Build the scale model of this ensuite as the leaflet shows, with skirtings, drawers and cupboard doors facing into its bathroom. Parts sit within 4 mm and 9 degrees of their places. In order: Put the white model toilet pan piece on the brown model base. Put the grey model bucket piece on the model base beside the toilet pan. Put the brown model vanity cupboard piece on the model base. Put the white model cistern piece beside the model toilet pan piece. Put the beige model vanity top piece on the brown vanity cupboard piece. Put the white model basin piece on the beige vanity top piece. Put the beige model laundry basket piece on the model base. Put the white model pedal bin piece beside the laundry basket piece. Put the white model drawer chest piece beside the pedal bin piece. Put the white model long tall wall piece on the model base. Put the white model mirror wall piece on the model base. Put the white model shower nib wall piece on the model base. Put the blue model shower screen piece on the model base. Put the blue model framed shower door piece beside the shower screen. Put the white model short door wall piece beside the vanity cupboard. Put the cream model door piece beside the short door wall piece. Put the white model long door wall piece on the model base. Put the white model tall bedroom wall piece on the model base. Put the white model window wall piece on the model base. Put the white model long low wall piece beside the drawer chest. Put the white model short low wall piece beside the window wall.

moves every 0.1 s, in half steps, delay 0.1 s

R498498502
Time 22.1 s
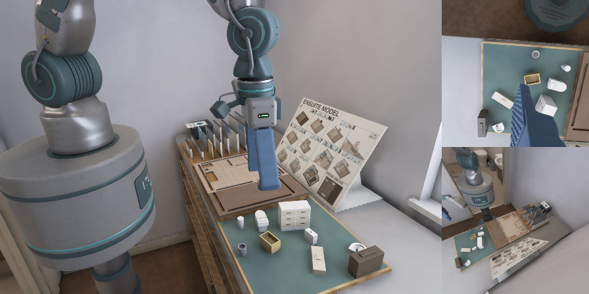C524 R515565370500600500490500600090e456430392

R498502502
R498512502e502516500
R498526502e500532500
R498540502e502546500
R498550502e508550499
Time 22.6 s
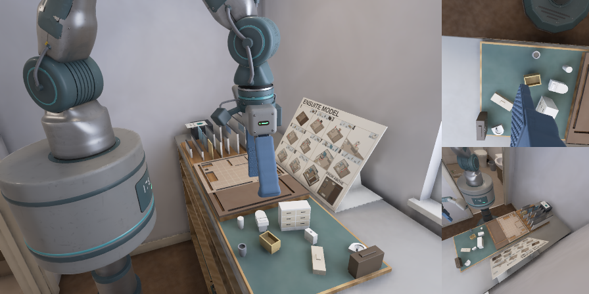C524 R515570370500600500490500600090e457433392

R498552502e508550497
R498548502e506548499
R498542502e502546500
R496544502e502546500
R496542502e502546500
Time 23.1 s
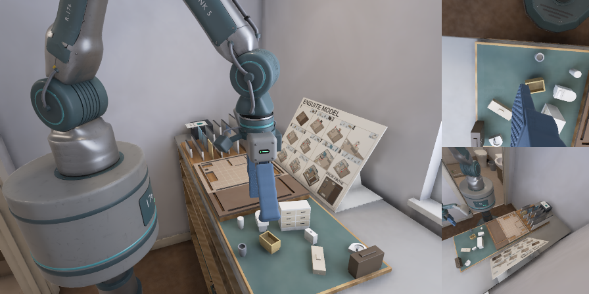C524 R516583370500600500490500600090e457445392

R498542502e502546500
R498540502e502546500
R498540502e502546500
R498536502e500544502
R498528502e494540503
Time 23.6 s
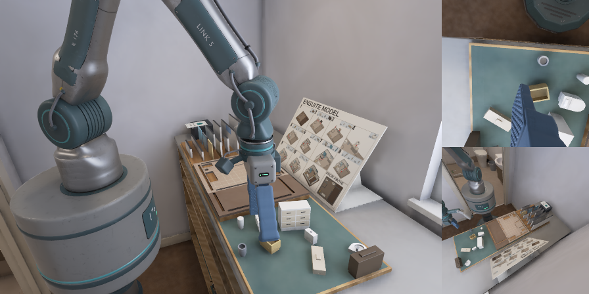C524 R515594370500600500490500600090e457456392

hold
hold
hold
hold
R498500502
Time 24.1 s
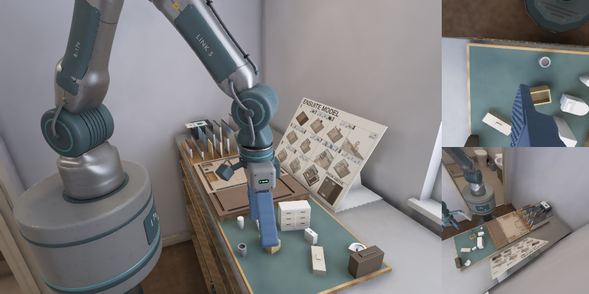C524 R515597370500600500490500600090e456461392

R498500502500500500460
R499502510500510500460
R504506520500522500460
R509514537500540500460
R513520550498558500473
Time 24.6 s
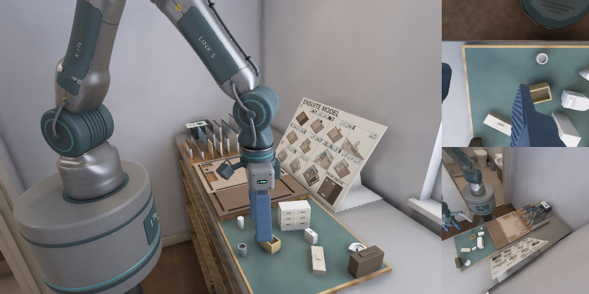C524 R516598373500600500501500600053e457461393

R515526561498572500500
R518528568500578498500
R519528569499582498500
R517530569499582498500
R518532570501582497500
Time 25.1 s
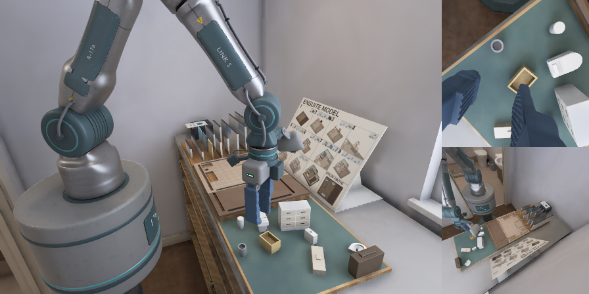C524 R521605388499600499562501578039e464465399

R518536570501582499500
R518542566501580498500
R515548560501574498500
R511548546499554497500
R507542529501532498500
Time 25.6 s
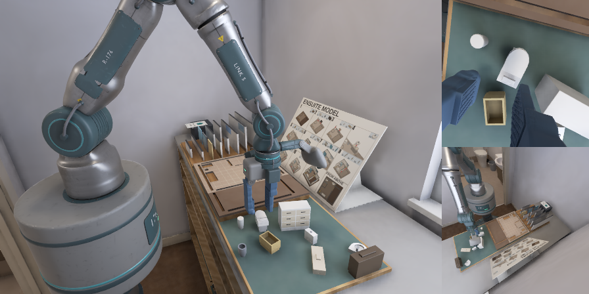C524 R526617405500600499598501521039e474471407

R502526513500514500500
R497510504
hold
hold
hold
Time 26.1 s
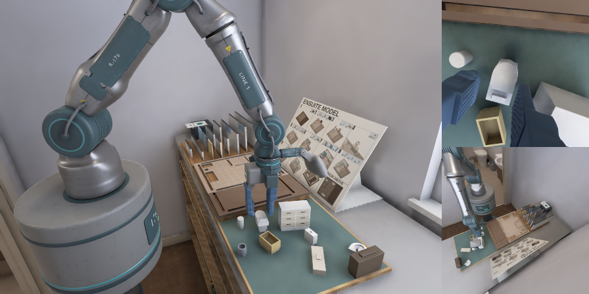C524 R526621408500600499599501511039e478475409

hold
hold
R496496500
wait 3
R500508500500500498500
R500520500
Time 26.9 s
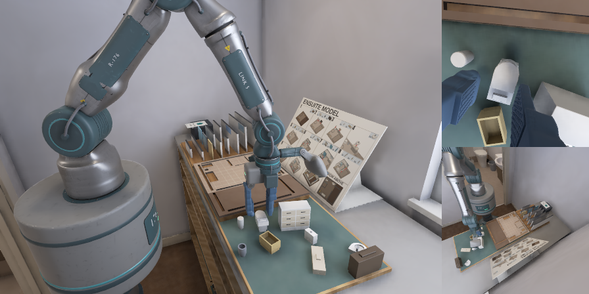C524 R526621407500600499599501511039e478475409

R498530500500500498500
R498530500
R496524500
R496516500
R496506502
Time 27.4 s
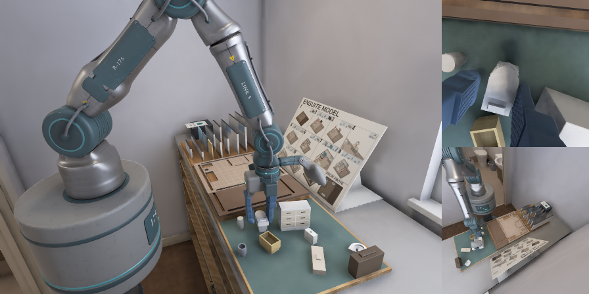C524 R526628407501600499599499512039e482479409

hold
hold
R498498500500500500483
hold
hold
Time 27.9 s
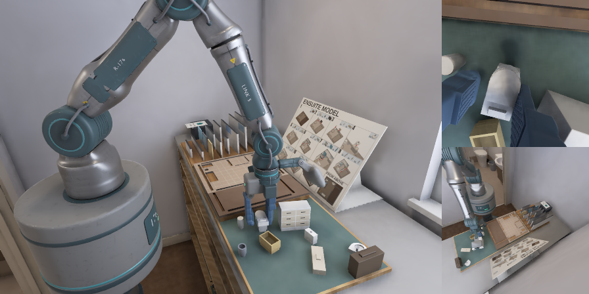C524 R526629407501600499599499512039e483480409

hold
hold
hold
R498498500500500498492
hold
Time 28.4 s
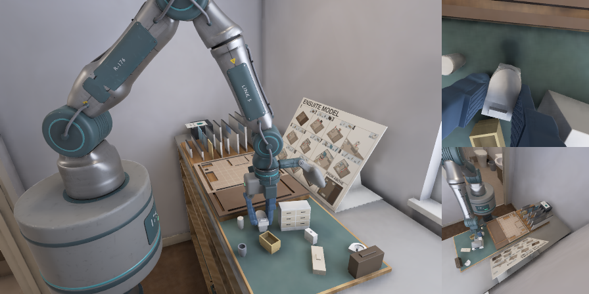C524 R526629407501600499599499511029e483480409

hold
hold
R500488502
R500474502
R497456506500496500500
R497444512500490500500
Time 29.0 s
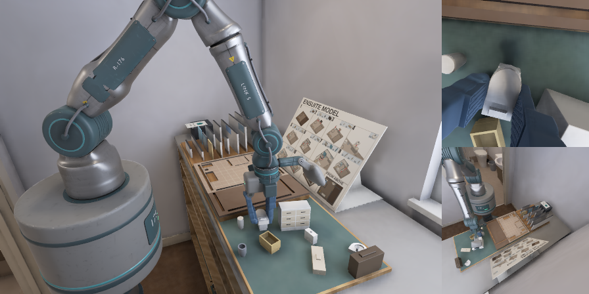C524 R526627407501600500599499511029e481478409

R498432530500474500500
R499428550500456500500
R498438571500438502500
R496456582499428502500
R497474588502422501500
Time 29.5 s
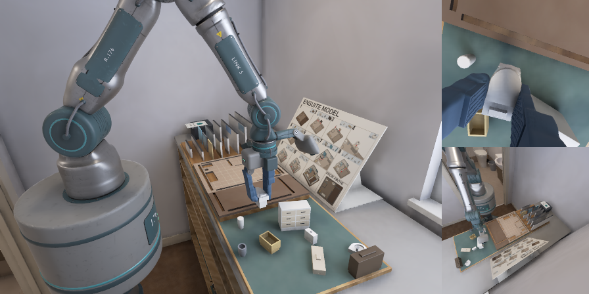C524 R526612417502600499592499540029e471469414

R499484591502420501500
R497490591502420501500
R497496592501420501500
R496498592503420501500
R497498590502418499500
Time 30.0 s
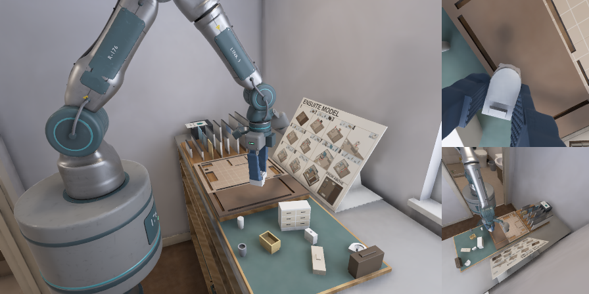C524 R526608440501600499543501590028e468468426

R496498589502418499500
R498498589502420500500
R498498590502420502500
R498498589502420500500
R497498589500420500500
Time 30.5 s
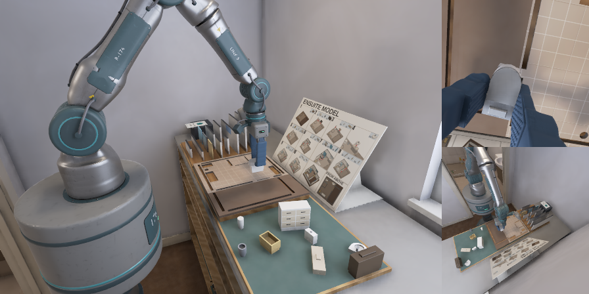C524 R525608463501600500472501596028e468471438

R497498589500420500500
R498498589502420501500
R497498588502420501500
R498498589501420502500
R498502589500418500500
